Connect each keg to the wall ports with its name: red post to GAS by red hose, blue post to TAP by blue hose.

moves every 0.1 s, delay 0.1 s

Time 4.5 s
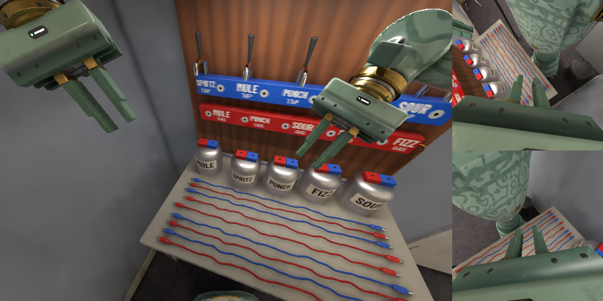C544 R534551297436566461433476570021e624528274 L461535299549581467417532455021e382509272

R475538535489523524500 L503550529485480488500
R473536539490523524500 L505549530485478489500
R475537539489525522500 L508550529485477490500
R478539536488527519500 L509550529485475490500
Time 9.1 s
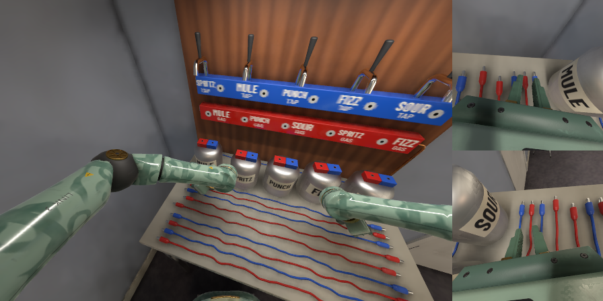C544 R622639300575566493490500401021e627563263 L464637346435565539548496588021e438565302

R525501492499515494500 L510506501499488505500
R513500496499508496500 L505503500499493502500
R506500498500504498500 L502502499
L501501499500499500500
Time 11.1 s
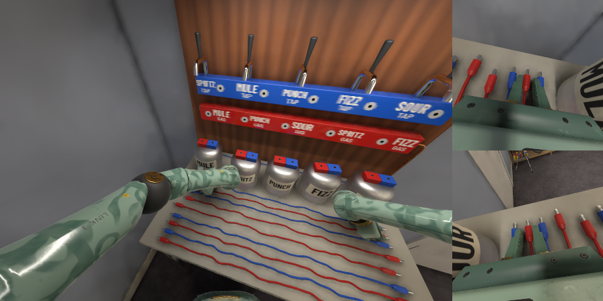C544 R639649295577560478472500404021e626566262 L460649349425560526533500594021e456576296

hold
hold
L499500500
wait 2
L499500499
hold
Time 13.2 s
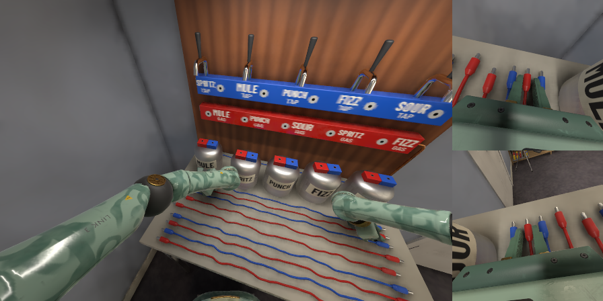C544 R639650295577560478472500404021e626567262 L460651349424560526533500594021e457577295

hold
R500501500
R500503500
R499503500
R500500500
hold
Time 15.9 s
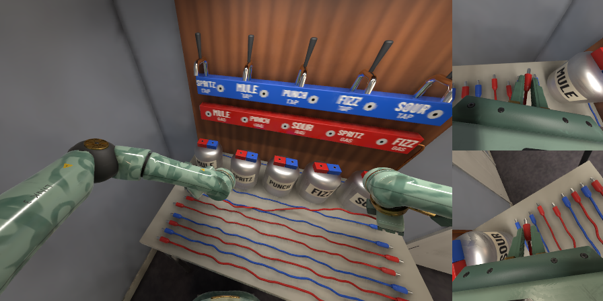C543 R624621294552584487449519416014e636547246 L464624339445564553564492576014e429557304

R457458523515511514500 L520456501503522496500
R457459523515511514500 L521457501503522496500
R456460525515512514500 L523458504503522496500
R455462527516512515500 L525461508503521495500
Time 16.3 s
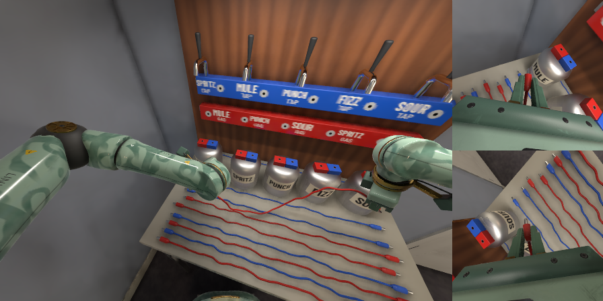C543 R607603304533594500432524431014e636544248 L472606339468565569584485552014e421547304

R453466530517512515500 L528464513502521495500
R452471532517512515500 L531467517502522495500
R451476534517512515500 L534470522503522495500
R451480536518512516500 L537472526503522494500
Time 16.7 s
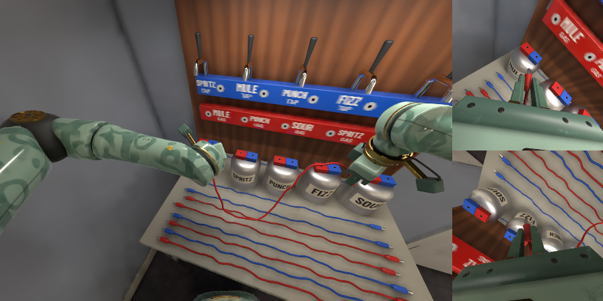C543 R588589316515597518416523450014e633543257 L484591344495564577594478525014e416542303

R451484537518512516500e486503528 L539474529503522494500
R451487538518512516500 L540477532503522495500
R453494541518511515500 L539485535503520495500
R457503543517511515500 L537495537502517495500
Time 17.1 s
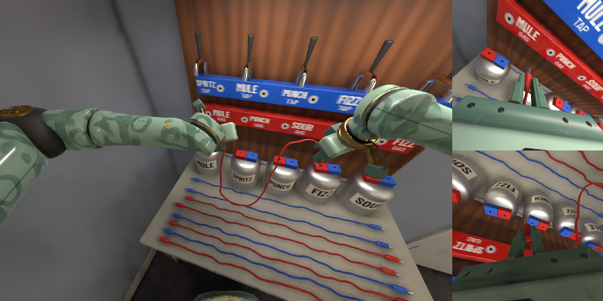C543 R568582331500592540405513471014e627545269 L499581356523561576596471494014e416539303

R468517542514509512500 L530506535502513496500
R480528537510506509500 L523513531502509497500
R491528527506503505500 L515515523501505498500
R496521516504501503500 L509511515500503499500
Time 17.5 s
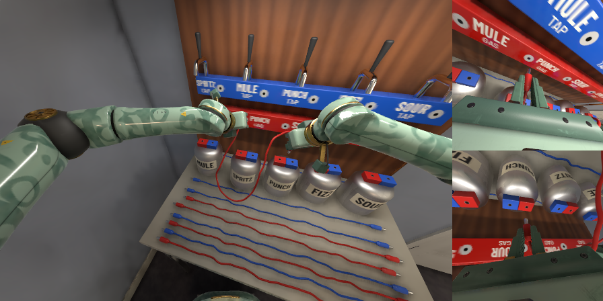C544 R554589348493582557401502485014e620554278 L512582370540557571591467475014e423543305

R499512508 L504507508
R499506504 L502504503
hold
R500501500
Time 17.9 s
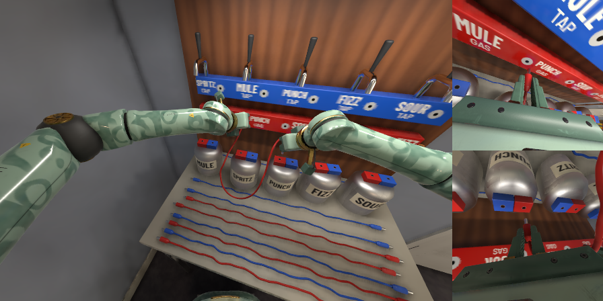C544 R553595353491580560401499486014e618558279 L515585375543557570590466473014e427545306

hold
hold
hold
hold
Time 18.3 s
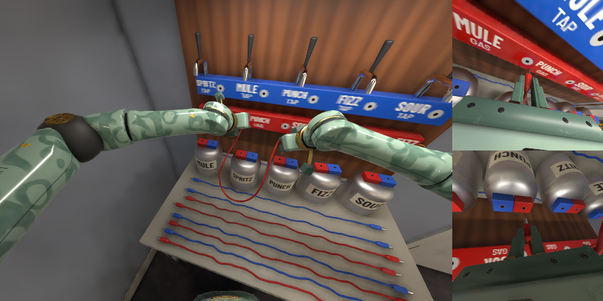C544 R553595353491580560401500486014e618558279 L515585375543557570590466473014e427545306

hold
R500500498
hold
hold
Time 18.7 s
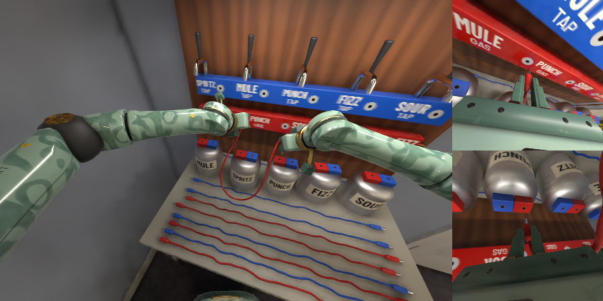C544 R553595353491580560401500486014e618558279 L515585375543557570590466473014e427545306

R500499500
hold
hold
hold
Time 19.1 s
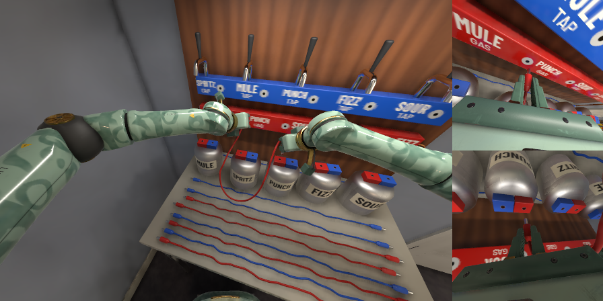C544 R553595353491580560401500486014e618558279 L515585375543557570590466473014e427545306

hold
R500506500 L500503505
R500513501 L500507510
R500517501 L501506512
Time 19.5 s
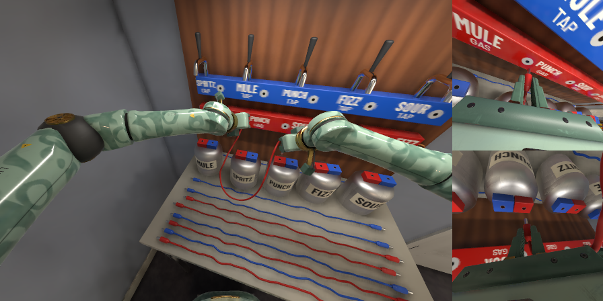C544 R553596353491580560401500486014e618559279 L515586376543557570590466473014e427545306

R500516501 L502503511
R500512499 L502500509
R500508499 L502500507
R500508499 L503499507
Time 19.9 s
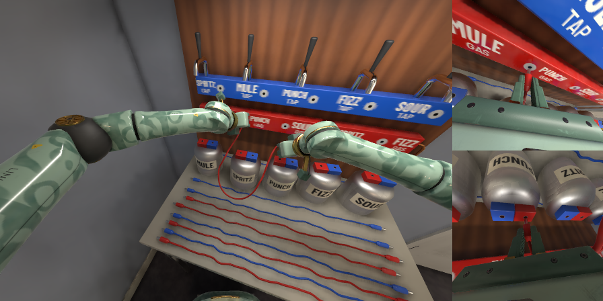C544 R553603353491580560401500486014e618562278 L516588380543557570590466473014e431546306

R500508500 L502499507
L501499505
R500504500
hold
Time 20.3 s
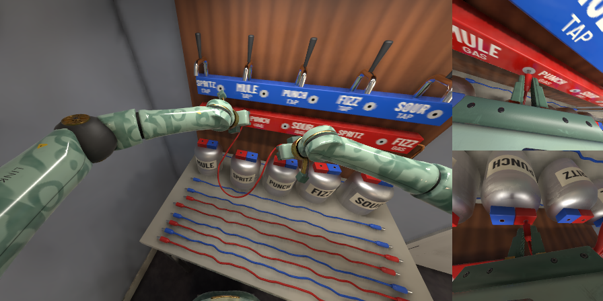C543 R553605353491579561401500486014e618563278 L517588383543557570590466473014e433546307

hold
R500509500 L502500508
R500514500 L503500513
R500517500 L505501515502499499500
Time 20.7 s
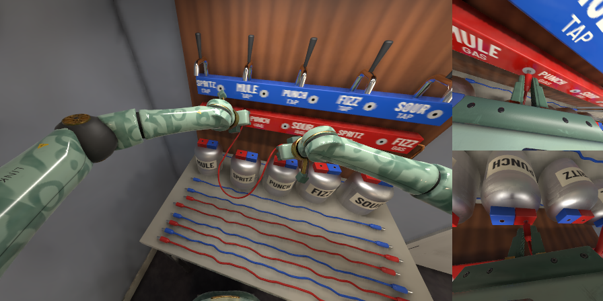C543 R553606353491579561401500486014e618563278 L517588384543557570590466473014e434546307

R500520500 L505502516
R500520500 L505502516
hold
hold
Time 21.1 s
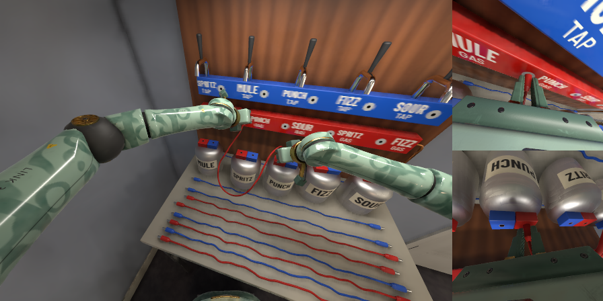C543 R554608355492577563401501486014e618565278 L518588387543557570590466473014e437546308

R500510500 L502501508
R500504500 L500500503501500500500
R500500500 L499500500
R500497500 L499500499
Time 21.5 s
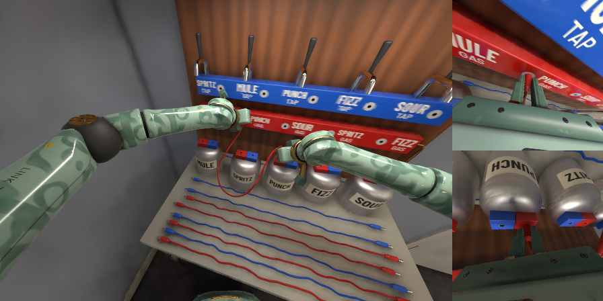C543 R553608353491579561401500486014e618564277 L517588385543557570590466473014e435546307

L499499498
hold
hold
hold
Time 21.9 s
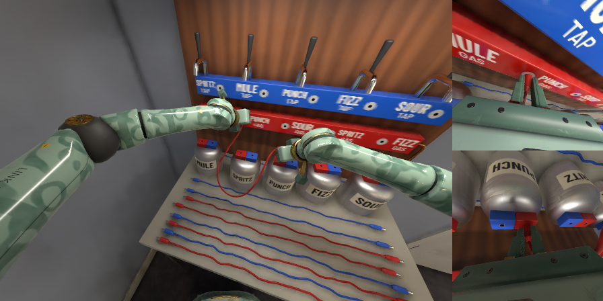C544 R553607353491580559401499486014e617564277 L517588385543556571590466472014e434546306

hold
R500499499500500500500 L499499499
hold
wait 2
L500499499
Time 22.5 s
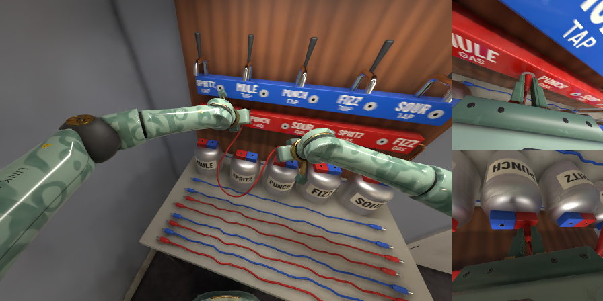C544 R553608353491580559401499486014e617564277 L517588385543556571590466472014e434546306

hold
hold
hold
R500499499500500500513 L499499499500500500513
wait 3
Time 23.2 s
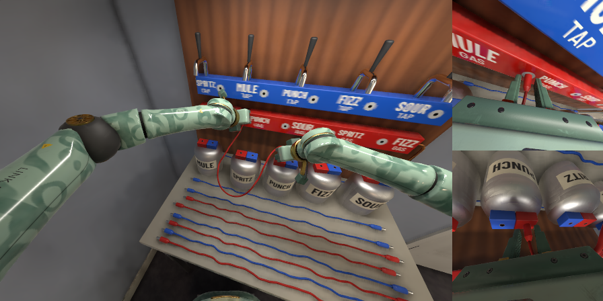C544 R553607353491580559401500486027e617564277 L517588385543556570590466472027e434546306

R500498498 L499499498
R501490493501500500500 L495494491
R502480486 L490487484
R502471479500500499500 L486481476499499500500
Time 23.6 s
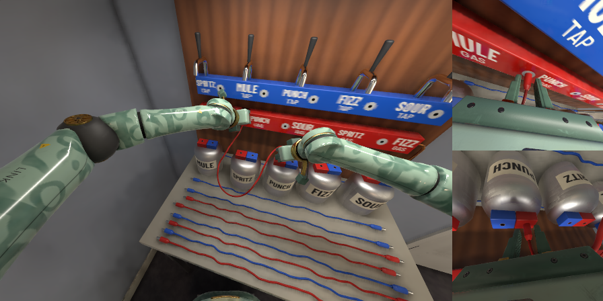C544 R553606352491580559401499486027e618563277 L516587383543556571590466472027e433545306

R503465474499499499500 L483477471498498500500
R504459469498498499500 L480472465497497500500
R505454465497498499500 L477468461496496501500
R506452462497498498500 L475468457495495501500
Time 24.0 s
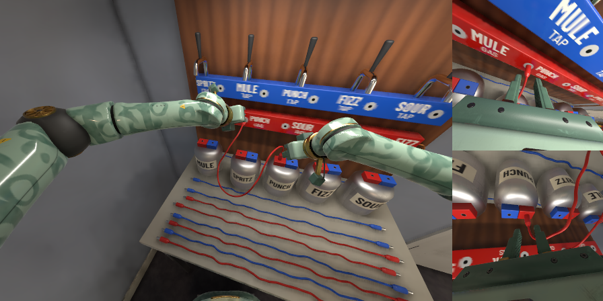C544 R555592342491580559401500484027e623556273 L510577372541558571590465476027e421540305

R508455461496496497500 L475473455493493501500
R515467462491491494500 L477486456489489501500
R523481464487487492500 L479498459485484502500
R528495469484484491500 L482507462482482503500
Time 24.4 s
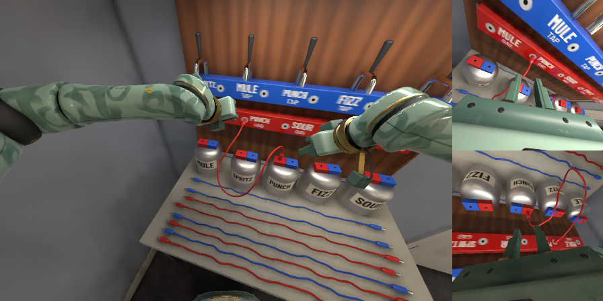C543 R559574327491584553403503477027e629545268 L500567355534564569592464489027e411529301

R529504473483483490500 L484510465482481503500
R529507476483482489500 L484512465482481502500e511474497
R530508476483482489500 L484512465482481502500
R531509474483482489500 L484511464482481502500
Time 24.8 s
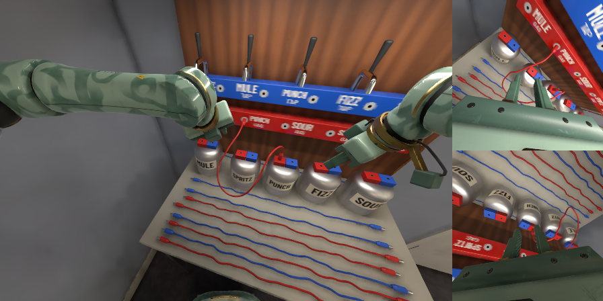C544 R570574315493595531412509453027e633541259 L492570340515580558592467521027e413520300

R533513473483483488500 L484512464482481503500
R535519472483484487500 L484513465483480503500
R537525471484485486500 L483517466484480504500
R539532469485487484500 L481525470488479506500
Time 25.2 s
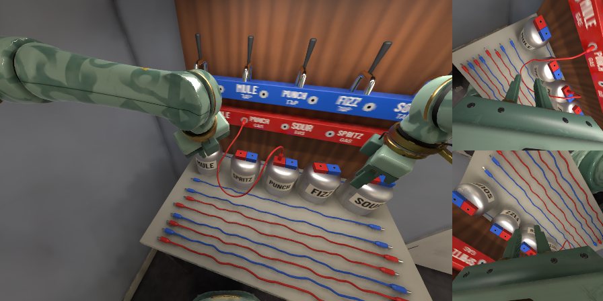C544 R584580304504600508428508431027e635540252 L486576325500592539583478552027e415512298

R541537468486488483500 L479533476492479509500
R540541469487490483500 L478543486496479513500
R539542471488491483500 L478549495501481516500
R538542471489492483500 L478552502505484518500
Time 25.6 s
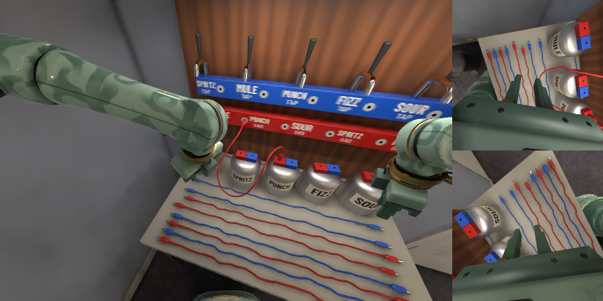C543 R600595292526596491443508419027e637541245 L477589316479595525565495576027e422510300

R537542471489492483500 L478553506507486518500
R537542471489492483500 L479553508509487518500
R537542473489491484493 L481553509509487518493e544541509
R535545478490491484500 L486552512509488517500e536555507
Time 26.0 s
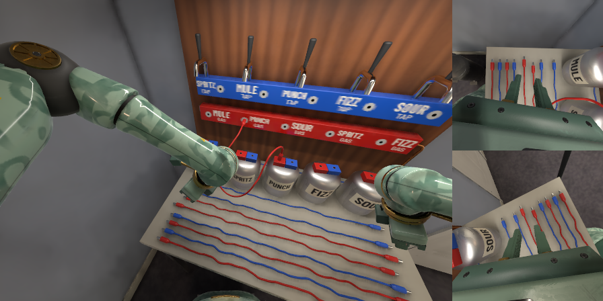C543 R616613280550584481454507411027e637544241 L468611318450583525547502588027e440520304

R531547487490492484500 L491551515507489515500e523569504
R522547501491493486500 L498547518506492512500e515572498
R514544511493494488500 L502543518505494510500e511569492
R508533513496495492500 L504531515504496506500e508553490
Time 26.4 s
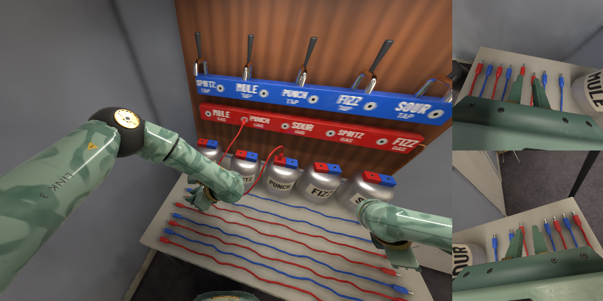C543 R628631274569568476466502406020e635553246 L464632323429566523532501595020e451545306

R504522510498497495500 L503520510502498504500e504536490
R501511506499498497500 L502510505e501521494
R500505502 L501505502501500500500e498512497
R500502501
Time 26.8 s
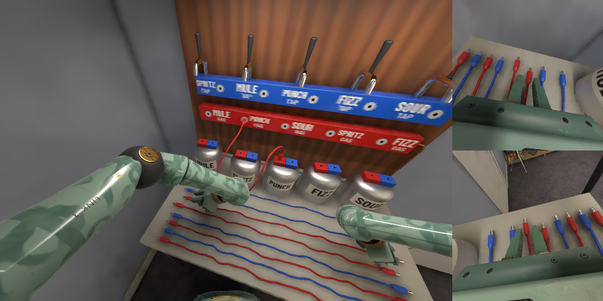C543 R631642278576561476470500405020e631562253 L465642328423560522528501596020e454562302

hold
hold
R500501500 L499501500
R504508500 L496508503
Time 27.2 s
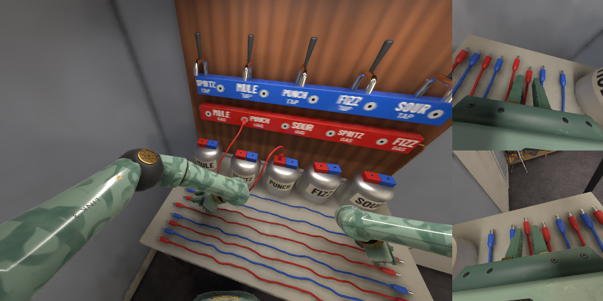C544 R631642279576560477471500404020e631562254 L465642328423560523528500596020e453563302

R508516501500499500500 L493516506500501500500e494519494
R511518501 L490519507e490523493
R511516500 L488517506500501500500e490519494
R512512498 L487512505
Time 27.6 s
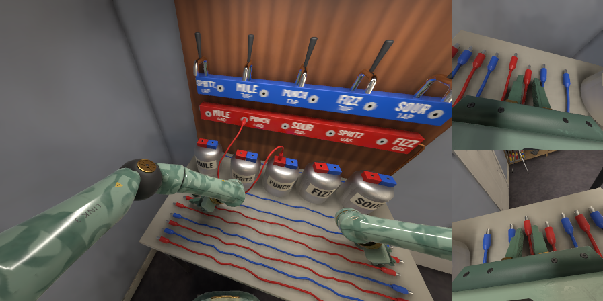C544 R634648279576560477471500404020e630564254 L462648330423560523529500596020e451569300

R512508497 L488508504
R508504497 L492504502
L497502501
R503502499500500500480 L498502501500500500480
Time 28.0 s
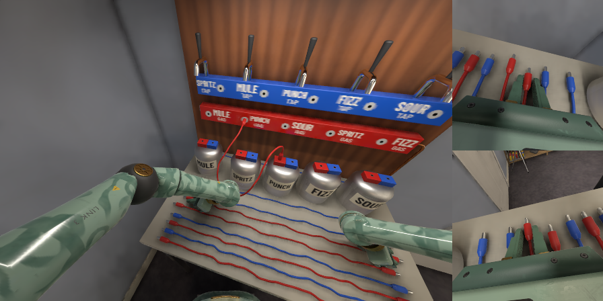C543 R638651278576561477471500404020e630565254 L459651332424560523529500596020e449572299

hold
hold
hold
hold
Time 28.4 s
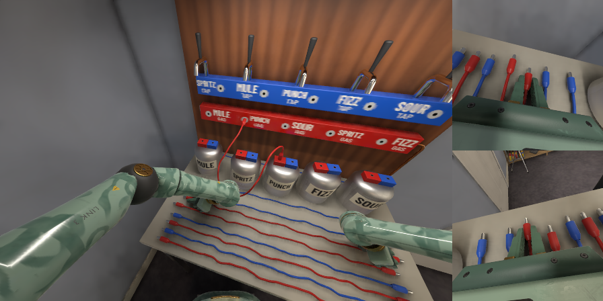C543 R638651278576560477471500404015e630565254 L459651332424560523529501596015e449572299

hold
hold
hold
hold
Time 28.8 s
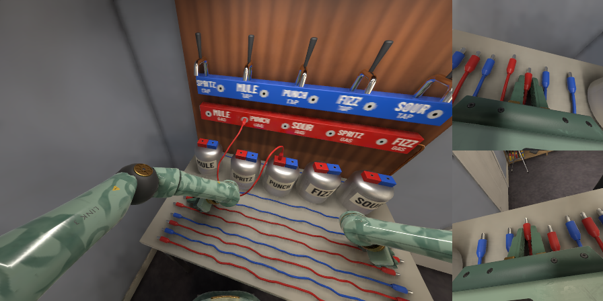C543 R638651278576560477471500404015e630565254 L459651332423560523529501596015e449572299

hold
R502500501 L499500502
R501490501501500500500 L499493502
R500478502503501501500 L499483502501502499500
R498467504508507503500 L502471501502506497500
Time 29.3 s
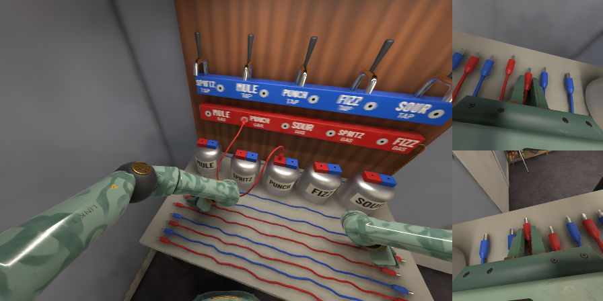C544 R638648278576561478471501404014e631564252 L458649332424560524530500595015e448571299

R496463507513512506500 L505464501503511495500
R495462510517515507500 L510461501504516493500
R493461512519517508500 L516460501504519492500
R491461513519517508500 L524459501505519492500
